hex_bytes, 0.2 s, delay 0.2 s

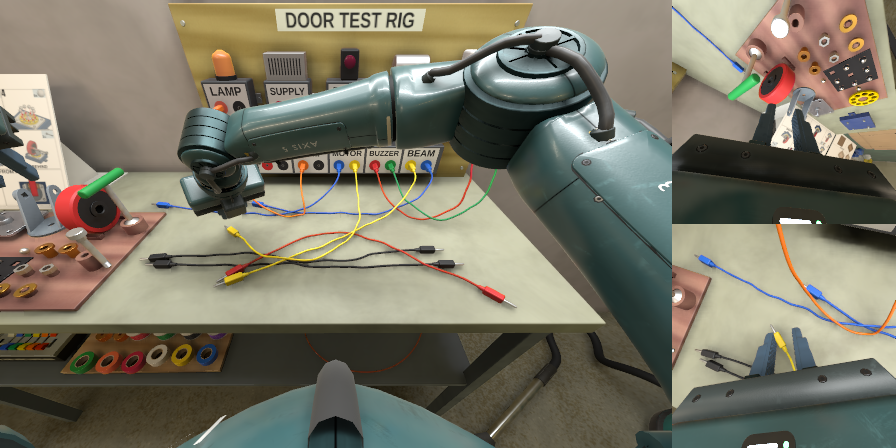R -206 270 366, -30 82 49, 85 -1 53, 24. L -468 155 296, -33 82 46, -81 0 -59, 24. Base. Head 0 40. Camera 335, 0 64 77, 100 0 0

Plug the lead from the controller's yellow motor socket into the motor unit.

8077CF80381E8067CCC8F800800800800800800C77800800800800800
